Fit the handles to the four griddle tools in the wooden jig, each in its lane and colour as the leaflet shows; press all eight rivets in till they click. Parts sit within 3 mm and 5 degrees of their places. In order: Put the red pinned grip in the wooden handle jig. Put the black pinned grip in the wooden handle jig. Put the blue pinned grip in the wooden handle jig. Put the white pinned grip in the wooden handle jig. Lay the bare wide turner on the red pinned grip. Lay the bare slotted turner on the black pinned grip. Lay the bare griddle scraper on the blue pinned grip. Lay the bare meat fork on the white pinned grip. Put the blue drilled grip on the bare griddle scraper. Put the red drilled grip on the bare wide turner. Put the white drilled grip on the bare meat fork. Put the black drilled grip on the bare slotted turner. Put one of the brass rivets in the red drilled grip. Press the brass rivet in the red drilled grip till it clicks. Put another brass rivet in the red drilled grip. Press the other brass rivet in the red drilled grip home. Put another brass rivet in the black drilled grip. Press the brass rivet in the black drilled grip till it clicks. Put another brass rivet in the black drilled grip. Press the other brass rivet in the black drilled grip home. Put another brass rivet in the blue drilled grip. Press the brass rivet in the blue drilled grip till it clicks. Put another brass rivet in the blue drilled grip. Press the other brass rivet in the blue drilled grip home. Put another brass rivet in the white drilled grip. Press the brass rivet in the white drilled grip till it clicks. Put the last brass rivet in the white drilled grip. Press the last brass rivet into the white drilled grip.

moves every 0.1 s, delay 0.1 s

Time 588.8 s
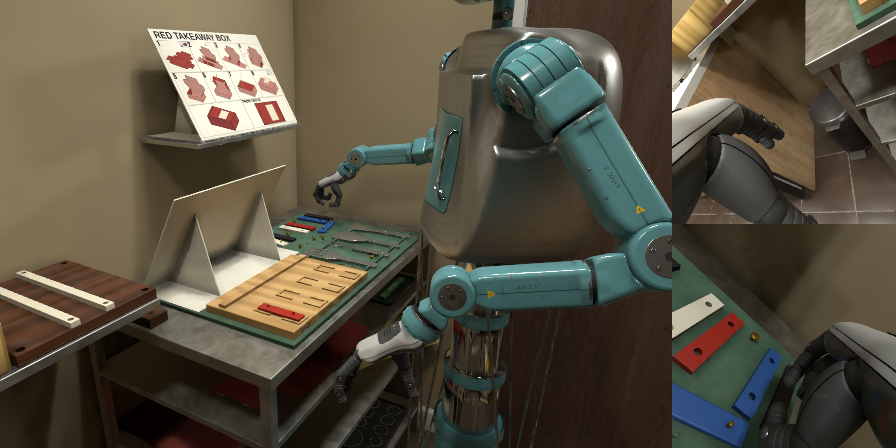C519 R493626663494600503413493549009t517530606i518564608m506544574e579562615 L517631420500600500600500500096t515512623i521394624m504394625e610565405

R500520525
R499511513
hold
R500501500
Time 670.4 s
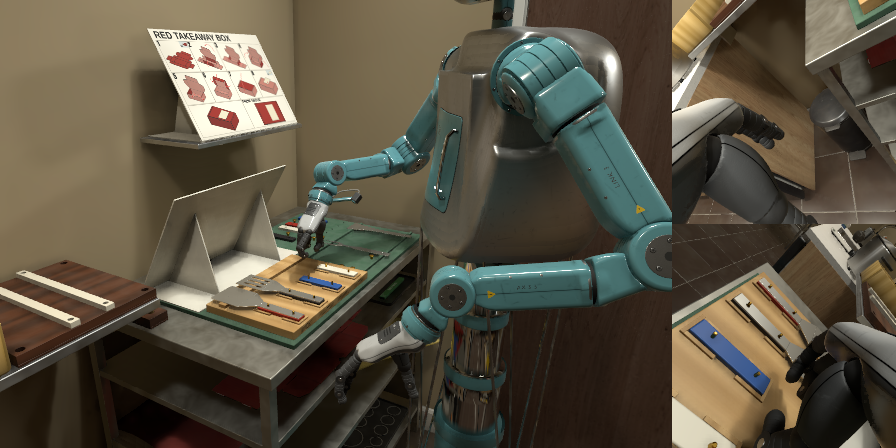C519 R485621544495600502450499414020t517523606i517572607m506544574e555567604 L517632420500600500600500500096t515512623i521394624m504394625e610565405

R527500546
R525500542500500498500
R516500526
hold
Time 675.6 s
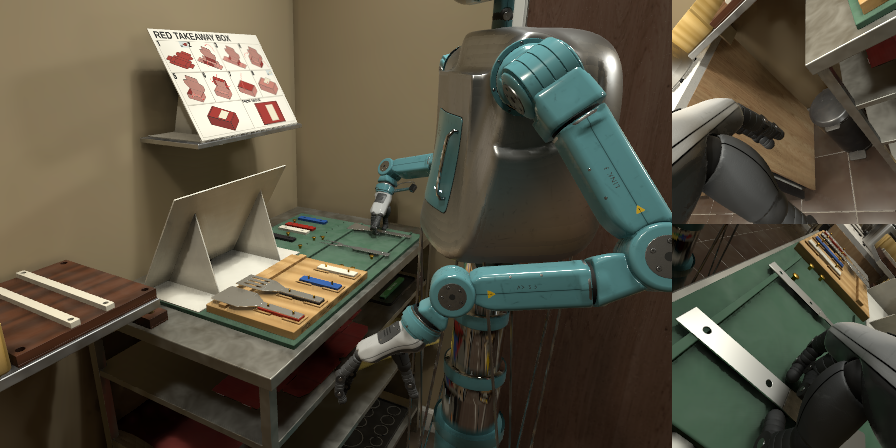C519 R538640634500600500450500413020t517523606i517572607m506544574e589567607 L517631420500600500600500500096t515512623i521394624m504394625e610565405

hold
Rt500504500
Rt500502500i500495500
hold
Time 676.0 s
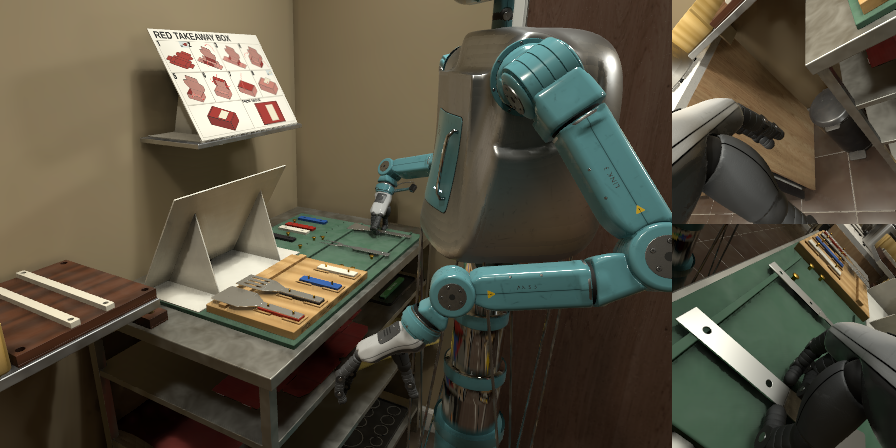C519 R538640634500600500450500413013t517527606i518567607m506544574e589567607 L517631420500600500600500500096t515512623i521394624m504394625e610565405

Rt500501500i500495500
Rt500503500i500495500
hold
Rt500500499i500499499
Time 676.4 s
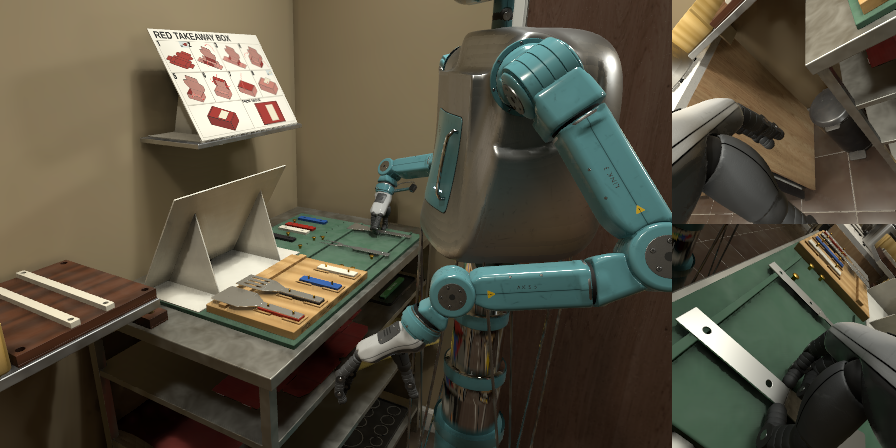C519 R538640634500600500450500413009t517529607i518563608m506544574e589567607 L517631420500600500600500500096t515512623i521394624m504394625e610565405

Rt501503498i501496498m500500498
Rt500506497i501494496m501500497
Ri501493496
Rt500507498i501492497m500500497
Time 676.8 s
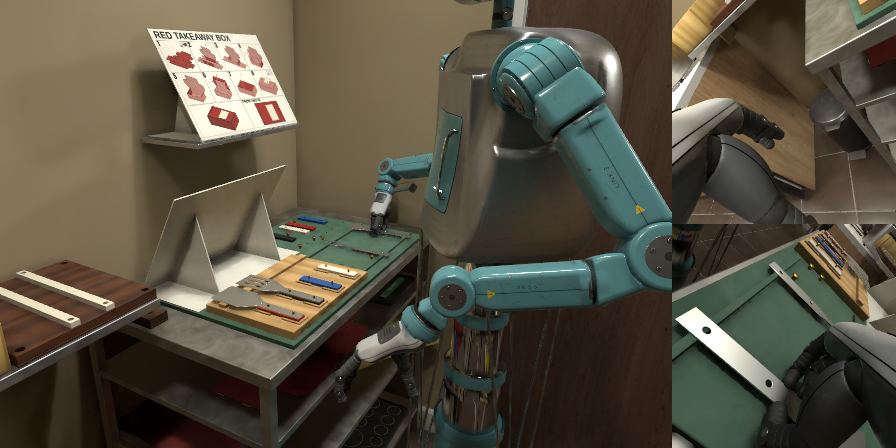C519 R538640634500600500450500413008t518530606i518562607m506544572e589567607 L517631420500600500600500500096t515512623i521394624m504394625e610565405

Rt501507498m500500497
Rm500500497
Rt501503499i501496499m500500497
Rt500501499i500497499m500500497
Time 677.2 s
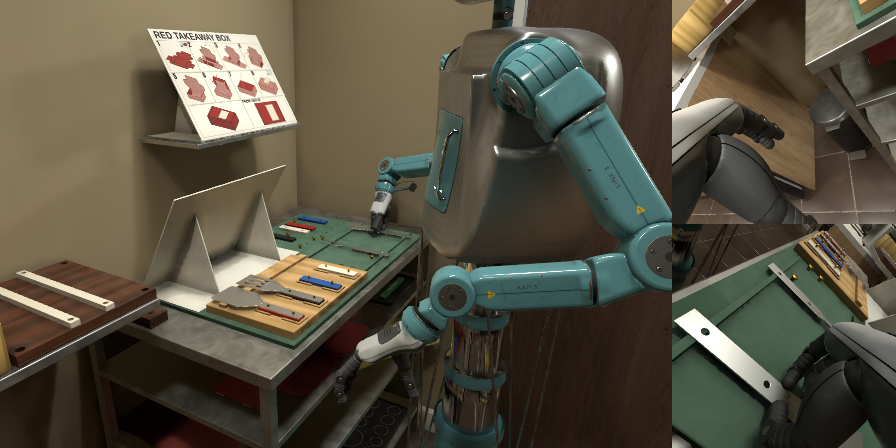C519 R538639634500600500450500413006t518531606i518561607m507544568e589567608 L517632420500600500600500500096t515512623i521394624m504394625e610565405

R500500500
R500496499m500500501
R499487497
R497478494
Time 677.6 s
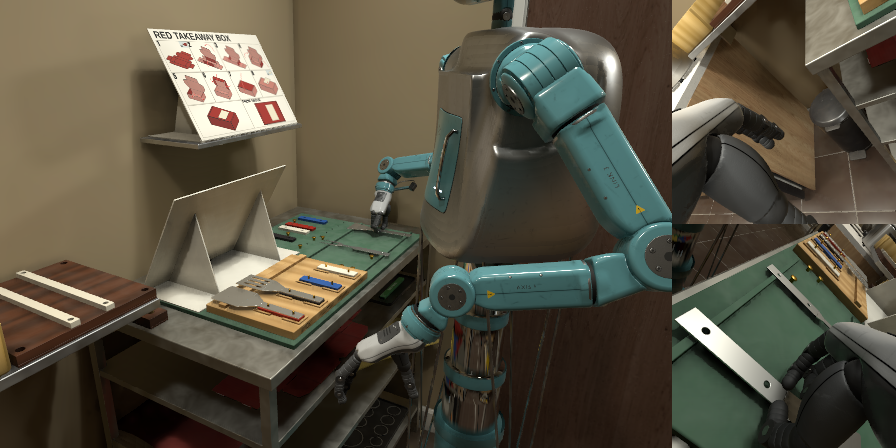C519 R538638634500600500450500413006t518531606i518561607m506544567e590567607 L517631420500600500600500500096t515512623i521394624m504394625e610565405

R492469488e510501495
R488462481
R483467472
R478482462
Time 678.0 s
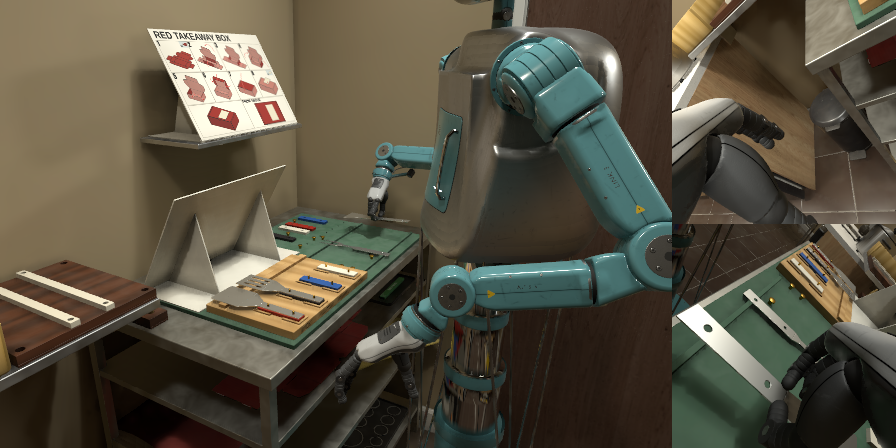C519 R534624627500600501450501413006t518531606i518561607m506544568e595567605 L517631420500600500600500500096t515512623i521394624m504394625e610565405

R474493456
R472498455
R472500455
R472500454e486513481
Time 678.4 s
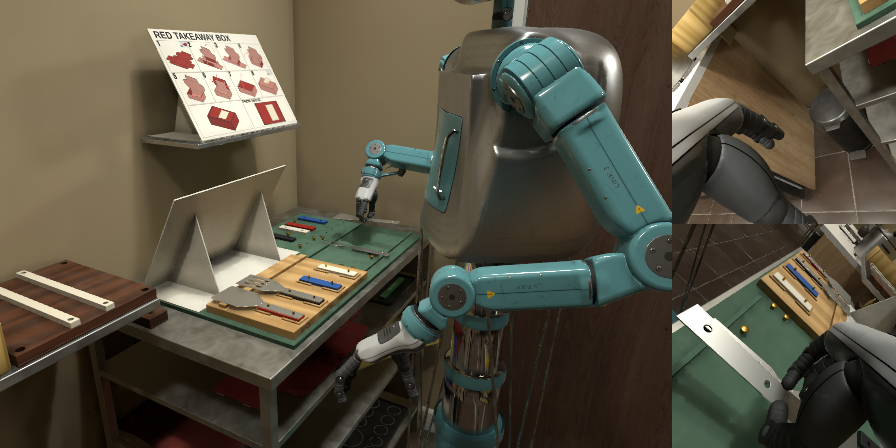C519 R525621611501600501450501413006t518531606i518561607m506544568e594571599 L517631420500600500600500500096t515512623i521394624m504394625e610565405

R473499454e485513480
R472499454e483512481
R472500455e482510482
R472500455e481509481
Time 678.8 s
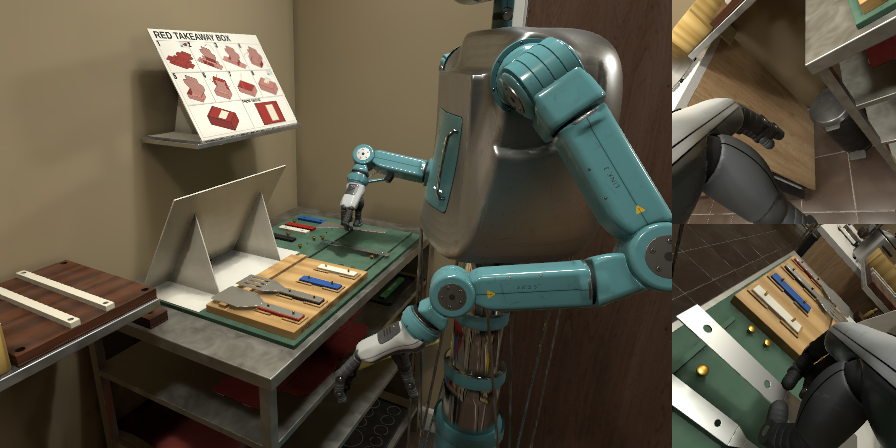C519 R511621589501600500450501413006t518531606i518561607m506544568e588577591 L517631420500600500600500500096t515512623i521394624m504394625e610565405

R473499454e480509480
R473499454e478508479
R473499455e477506480
R472499455e478502489
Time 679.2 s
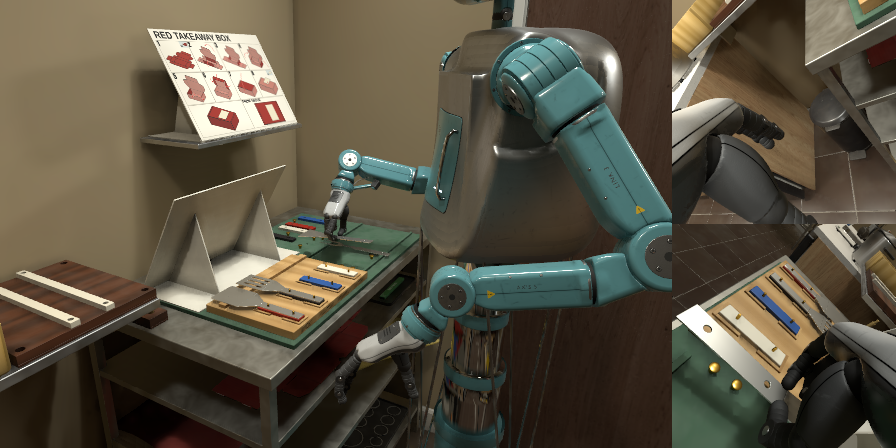C519 R499621569500600500450500413006t518531606i518561607m506544568e579580583 L517631420500600500600500500096t515512623i521394624m504394625e610565405

R472499454e477499497
R473500455e475499495
R474503455e474499492
R474507455e472496496
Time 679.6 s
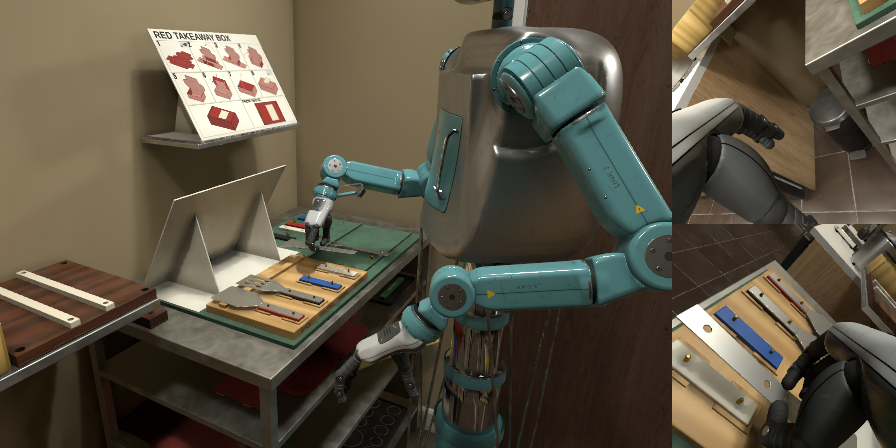C519 R488621549501600500450501413006t518531606i518561607m506544568e568581579 L517632420500600500600500500096t515512623i521394624m504394625e610565405

R478512462e475495497
R484515474e482496495
R491512484e489498496
R496506493
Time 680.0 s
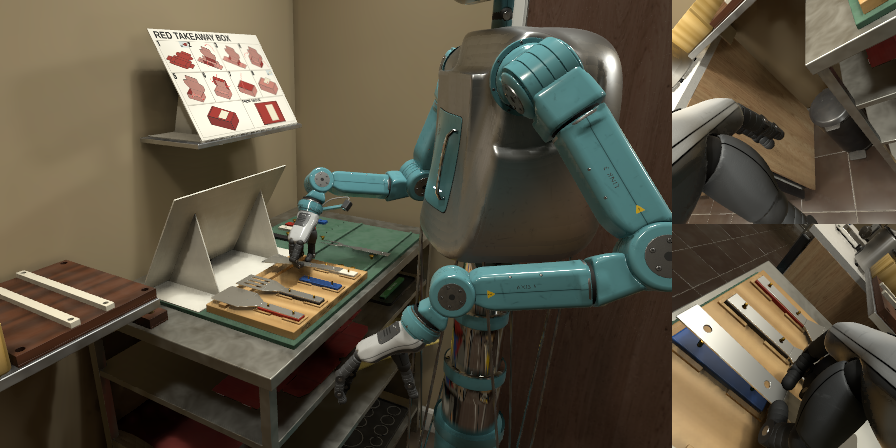C519 R479627535501600500450501413006t518531606i518561607m506544568e557579576 L517631420500600500600500500096t515512623i521394624m504394625e610565405

hold
hold
hold
hold
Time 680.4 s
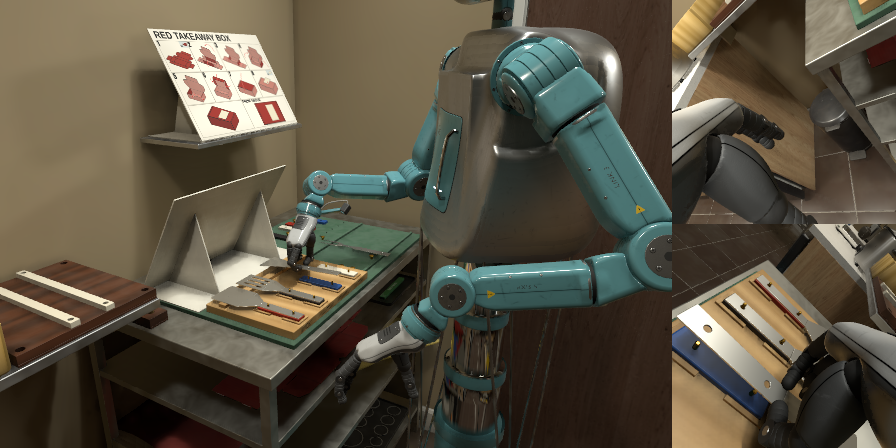C519 R479627534500600500450500413006t518531606i518561607m506544568e556579576 L517631420500600500600500500096t515512623i521394624m504394625e610565405

R500506501501500504500
R501512500503500506500
R501509500502499505500
hold
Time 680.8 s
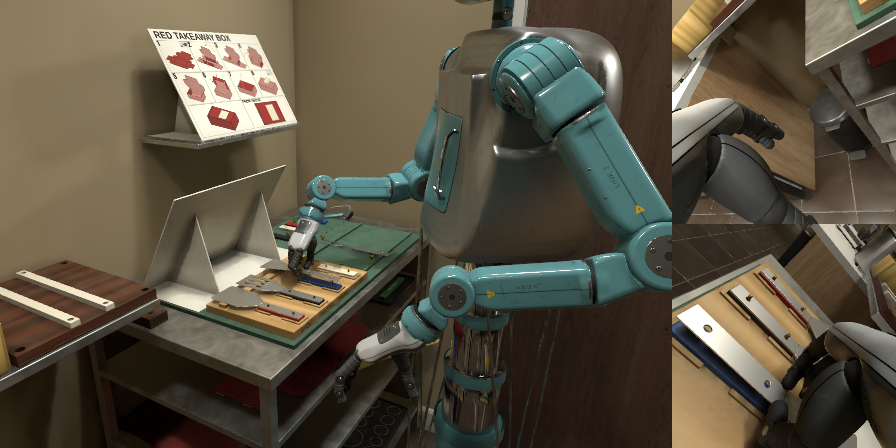C519 R479630534495600502450500413006t518531606i518561607m506544568e558579576 L517631420500600500600500500096t515512623i521394624m504394625e610565405

R500500500500500500500
R500500500
hold
R499502500
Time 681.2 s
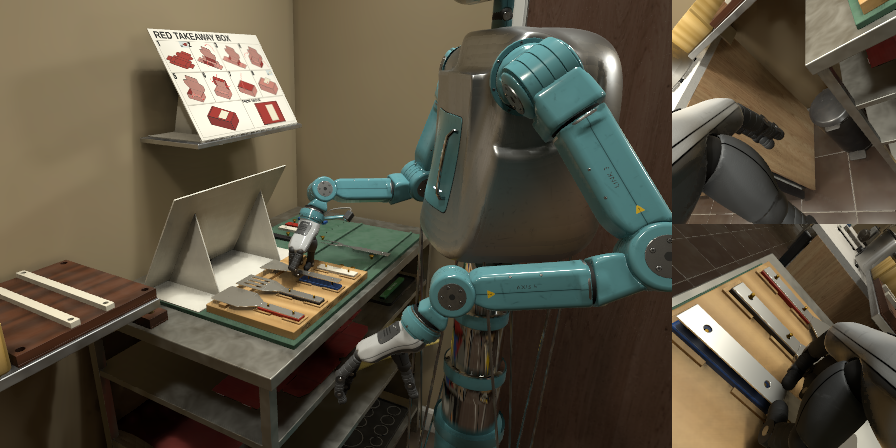C519 R479631534494600502451499413006t518531606i518561607m506544568e558580576 L517631420500600500600500500096t515512623i521394624m504394625e610565405

R499505499501500500500e498499504
R500507499e497498506
R500507500t500501500e498498506
Ri500499500e499499503
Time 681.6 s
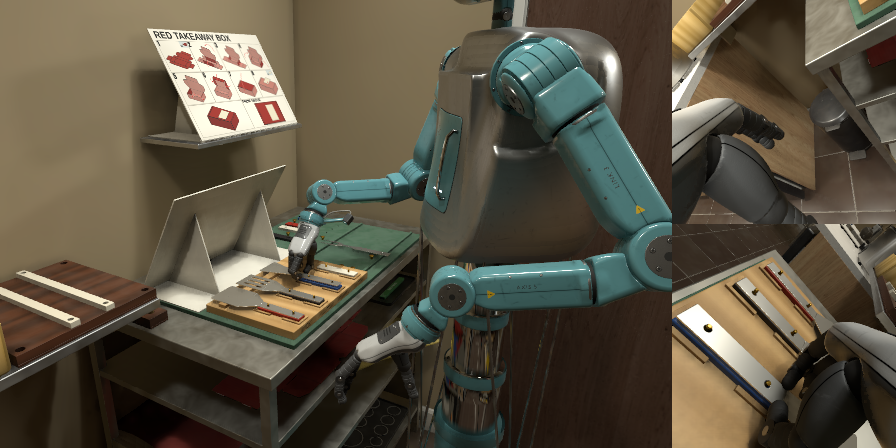C519 R478633534495600503451500413006t518531606i518561607m506544568e557579577 L517631420500600500600500500096t515512623i521394624m504394625e610565405

R500501500t500499500i500501500
Ri500502500
Rt500497500i500503500
Rt499497501i499504501
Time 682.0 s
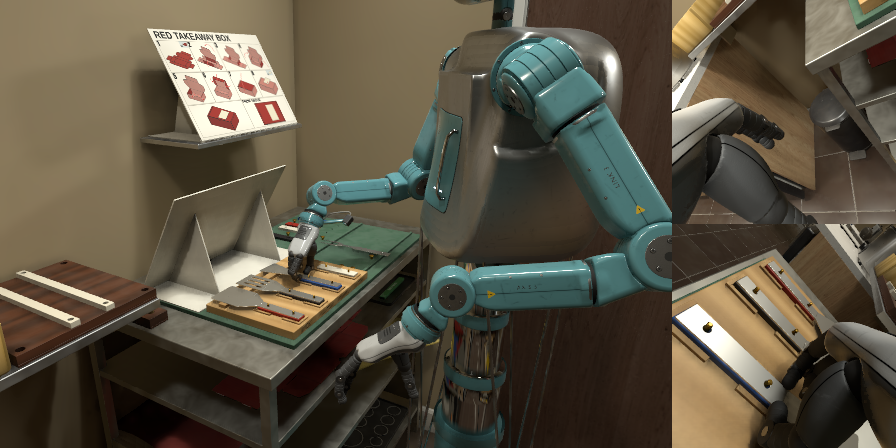C519 R478634534494600503451500413007t518530606i518561607m506544568e557579578 L517631420500600500600500500096t515512623i521394624m504394625e610565405

Rt499494501i499508501m500500501
Rt499491502i498510501m500500504
Rt499491501i499506500m500500505
Rt500497499
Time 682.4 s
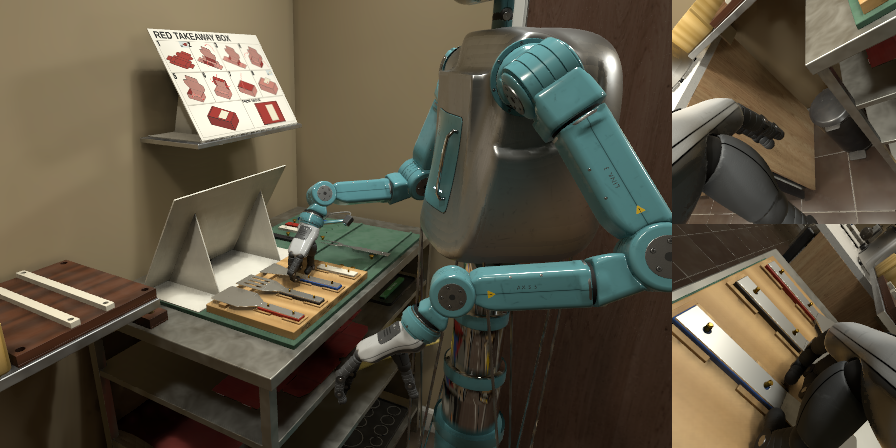C519 R478634534494600503451500413019t517523608i517570608m506544570e557579578 L517632420500600500600500500096t515512623i521394624m504394625e610565405

Rt500501499m500500503
hold
Rt500502500
hold
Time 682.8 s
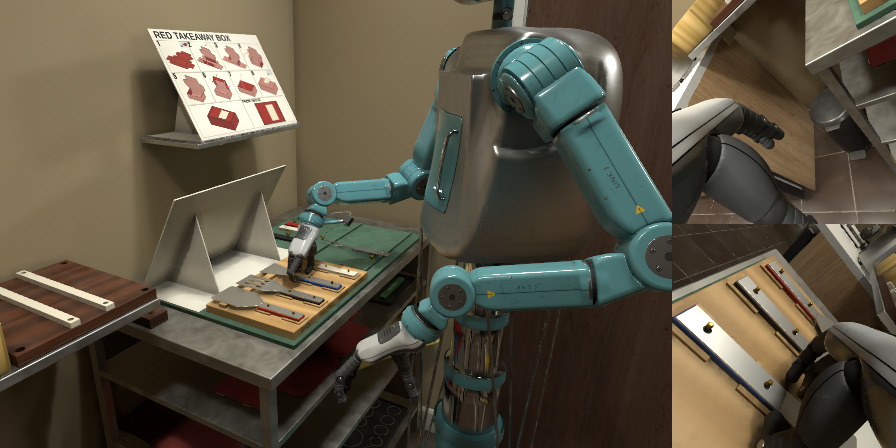C519 R478634534494600503451500413021t517522607i517571608m506543574e557579578 L517631420500600500600500500096t515512623i521394624m504394625e610565405

hold
R502487503
R506474508
R514470520500501499500
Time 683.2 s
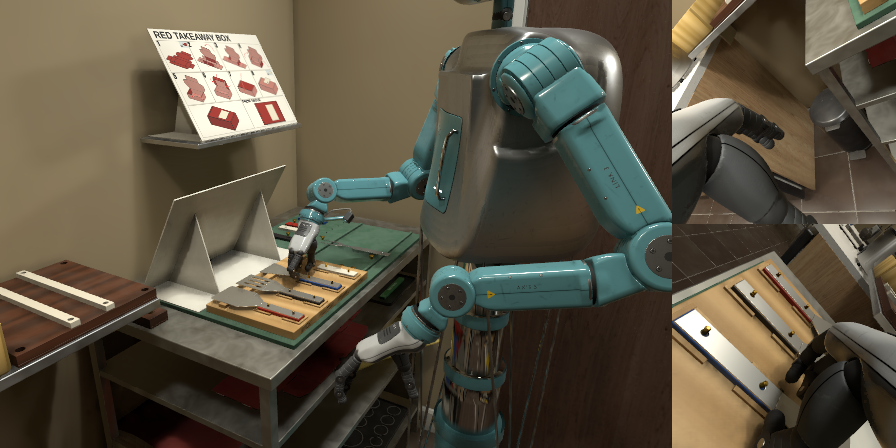C519 R479630535494600503451500413019t517523607i517571608m506543574e557579579 L517632420500600500600500500096t515512623i521394624m504394625e610565405

R522475531
R528485539499500499500
R531495543499500498500
R532500545499500498500
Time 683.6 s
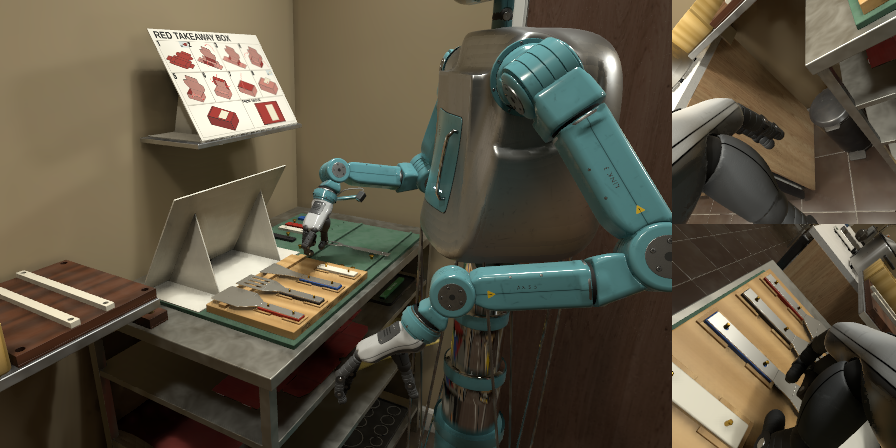C519 R489621548495600503450500413019t517523607i517571608m506543574e566577590 L517631420500600500600500500096t515512623i521394624m504394625e610565405

R532501545499500498500
R532500545499500498500e533484526
R532501545499500498500e533483522
R531505544499500498500e531482520
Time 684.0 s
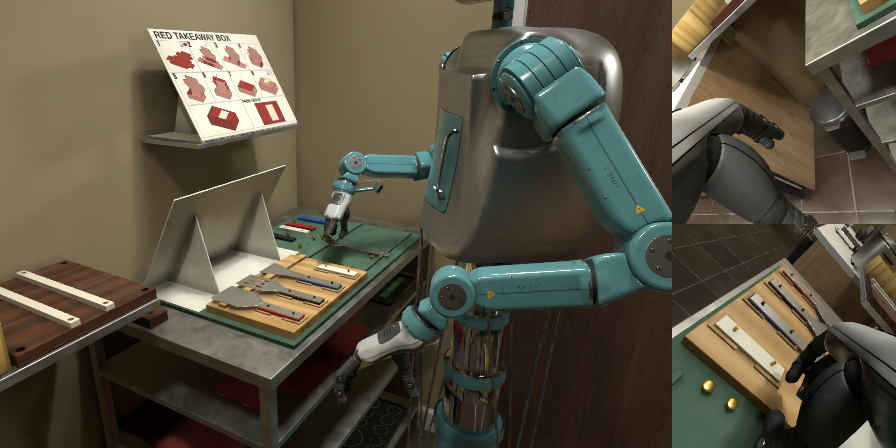C519 R503621568498600501450500413019t517523607i517571608m506543574e581571603 L517631420500600500600500500096t515512623i521394624m504394625e610565405

R531509544499500498500e528482517
R529518541
R526525537
R520525529
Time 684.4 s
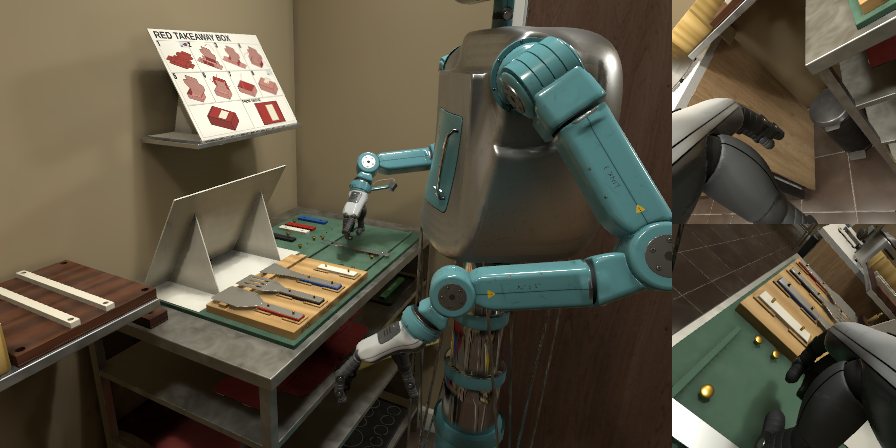C519 R515627586499600500450499413019t517523607i517571608m506543574e593564610 L517631420500600500600500500096t515512623i521394624m504394625e610565405

R515520521
R508511511500500499500
hold
hold
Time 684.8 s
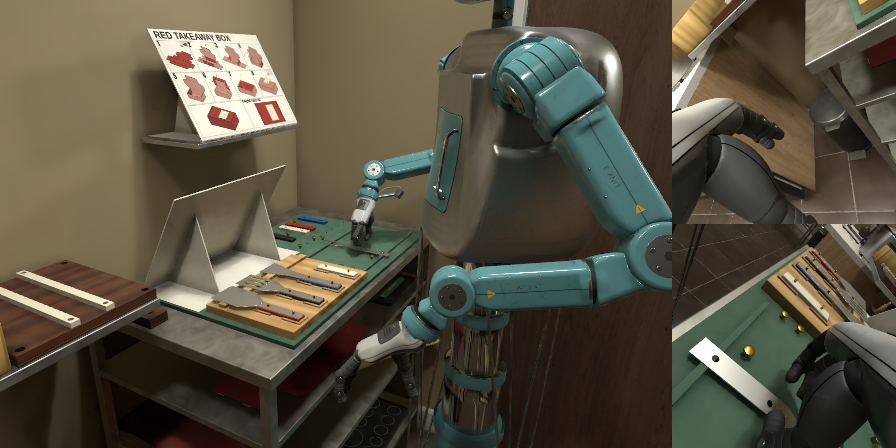C519 R521633594500600499450499414019t517523607i517571608m506543574e596563610 L517631420500600500600500500096t515512623i521394624m504394625e610565405

hold
R499508498501500500500
R499516498
R499516498
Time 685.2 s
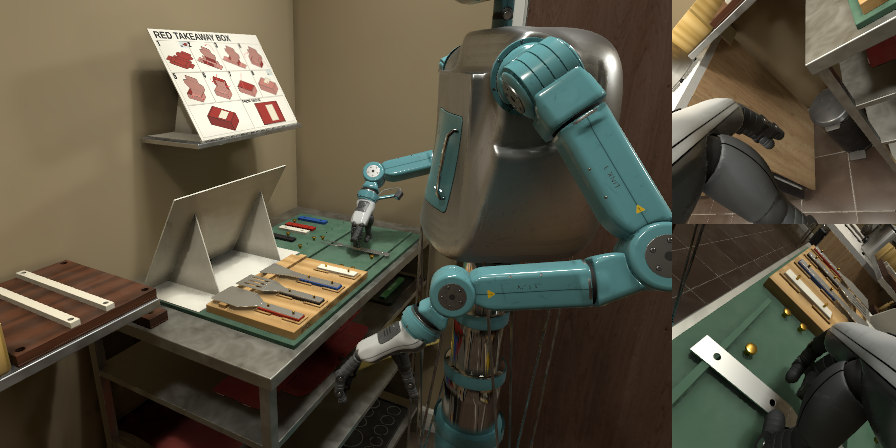C519 R521636593500600500450500413019t517523607i517571608m506543574e596563610 L517631420500600500600500500096t515512623i521394624m504394625e610565405

R500511499
R500506500
hold
hold
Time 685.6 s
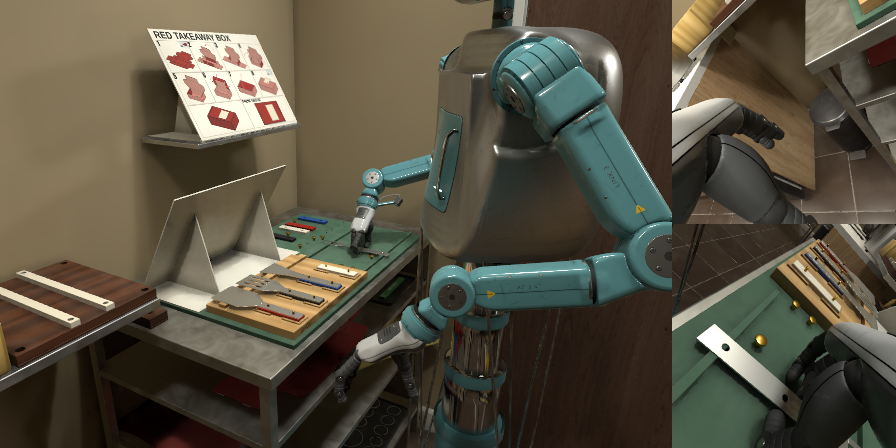C519 R520640593500600500450500413019t517523607i517571608m506543574e594565608 L517631420500600500600500500096t515512623i521394624m504394625e610565405

Rt500502500i500497500
Rt501504500i501495500
hold
Rt501503500i501495500
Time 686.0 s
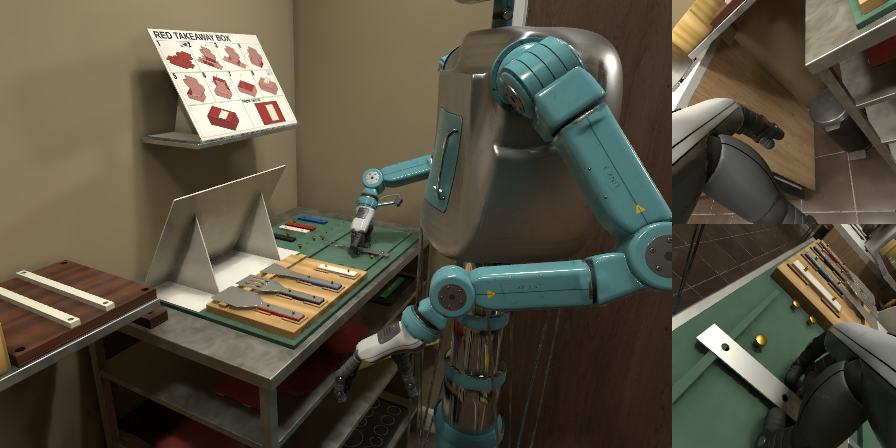C519 R520640593500600500450500413015t517525607i517568608m506543574e594565608 L517631420500600500600500500096t515512623i521394624m504394625e610565405

Rt500502500i500495500
Rt500502500i500495500
Rt500503499i500495500
Rt500501500i500499500
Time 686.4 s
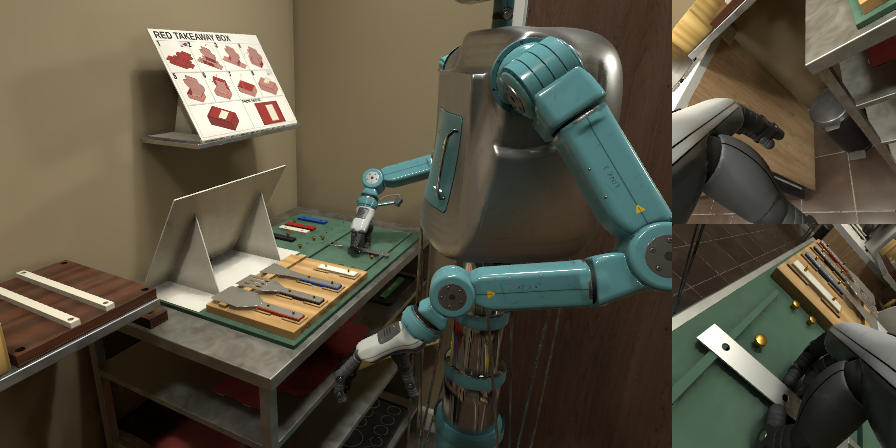C519 R520640593500600500450500413010t517528607i518563608m506543574e594565608 L517631420500600500600500500096t515512623i521394624m504394625e610565405

Rt500501499i501498499
Rt500504498i501495497m500500497
Rt500507497i501493496
Rm500500497
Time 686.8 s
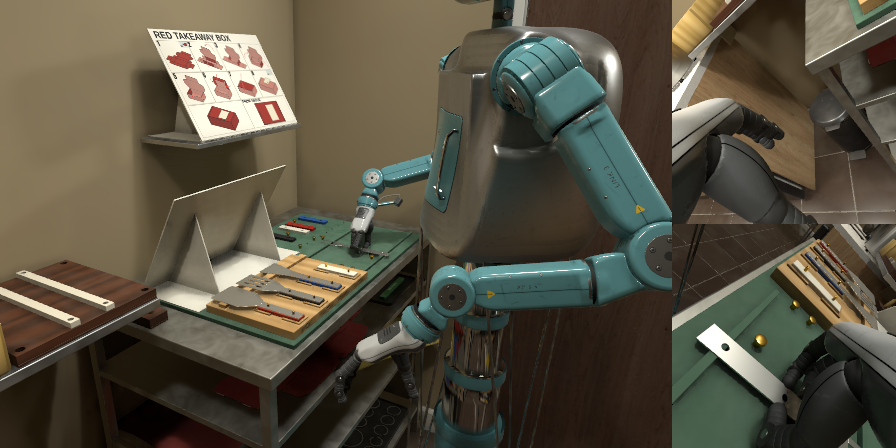C519 R520640593500600500450500413009t518529606i518562608m506544573e594565608 L517631420500600500600500500096t515512623i521394624m504394625e610565405

Rt501507498i502492497m500500497
Rm500500497
Ri501492497m500500497
R501501500t500504498i500494498m500500497
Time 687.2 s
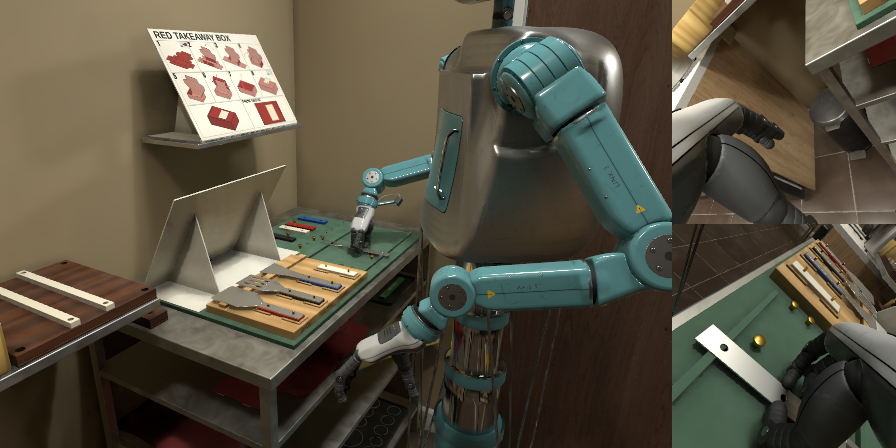C519 R520639593500600500450500414007t518530606i519561607m507544569e594565609 L517631420500600500600500500096t515512623i521394624m504394625e610565405

R500498500t500501499i500497499m500500497
R499492499
R497480495m500500501
R494470490
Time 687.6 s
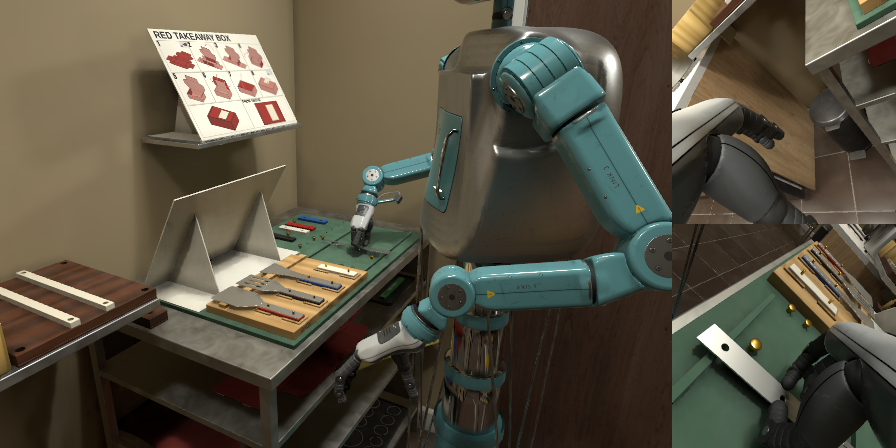C519 R520637593500600500450500413006t518531606i518561608m507544566e595564609 L517631420500600500600500500096t515512623i521394624m504394625e610565405

R489464482
R483464474
R477476463e482510495
R473490456e474519486
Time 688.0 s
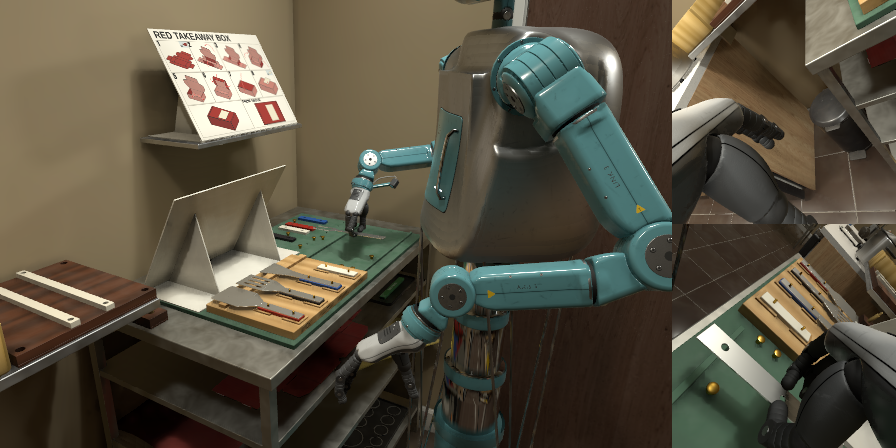C519 R516624586500600501450501414006t518531606i518561608m507544567e594562612 L517631420500600500600500500096t515512623i521394624m504394625e610565405

R470498453e469522480
R470500453e467520477
R471503453e467519474
R472506455499499501500e469517472
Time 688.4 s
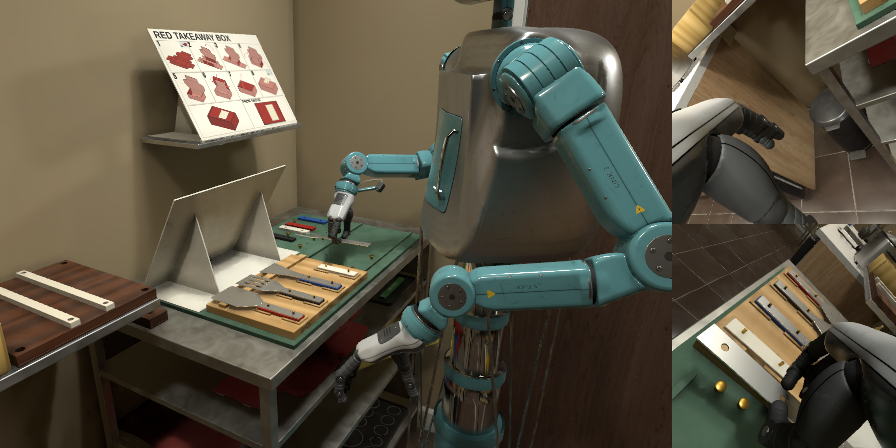C519 R504621566501600501450501413006t518531606i518561608m507544567e582571604 L517631420500600500600500500096t515512623i521394624m504394625e610565405

R478511465
R485513476
R493509488
R498503496500500500500
